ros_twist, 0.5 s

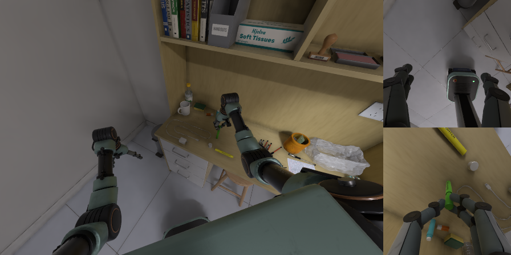R 599 -354 883, 11 -2 -99, 0 100 -2, 4, tips 0 -10 145, 12 13 146, -12 8 146. L 544 237 842, 0 0 -100, 0 -100 0, 126, tips 0 75 145, 12 -74 147, -12 -74 147. Camera 128 -22 1512, 62 -18 -76, -28 -96 0

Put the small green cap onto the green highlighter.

right_twist: {linear: {x: 0.000, y: 0.000, z: -0.010}, angular: {x: 0.00, y: 0.00, z: 0.00}}
right_gripper: {position: 0.000}
right_thumb: {thumb_x: 0.000, thumb_y: 0.000, thumb_z: 0.000}
right_index: {index_x: 0.000, index_y: 0.000, index_z: 0.000}
right_middle: {middle_x: 0.000, middle_y: 0.000, middle_z: 0.000}
left_twist: {linear: {x: -0.001, y: 0.000, z: 0.000}, angular: {x: 0.00, y: 0.00, z: 0.00}}
left_gripper: {position: 0.126}
left_thumb: {thumb_x: 0.000, thumb_y: 0.000, thumb_z: 0.000}
left_index: {index_x: 0.000, index_y: 0.000, index_z: 0.000}
left_middle: {middle_x: 0.000, middle_y: 0.000, middle_z: 0.000}
